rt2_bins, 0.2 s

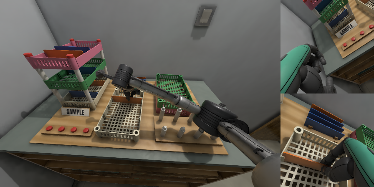R 527 7 951, 5 8 -100, 92 -39 1, 0, tips 14 38 124, 23 50 125, 7 53 125, -10 43 56, -22 41 51. L 227 445 1112, 0 0 -100, -99 15 0, 19, tips 17 -23 107, 17 -71 107, 7 -44 74, -10 -40 66, -21 -39 60. Base. Camera 148 -9 1296, 76 -9 -64, -10 -99 1

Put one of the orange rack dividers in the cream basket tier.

0 128 128 128 128 128 128 253 127 122 130 128 131 129 129 131 129 128 128 128 128 128 128 128 128 128 128 128 128 205 128 128 128 128 128 128 128 128 128 128 128 128 128 128 128 128 128 128
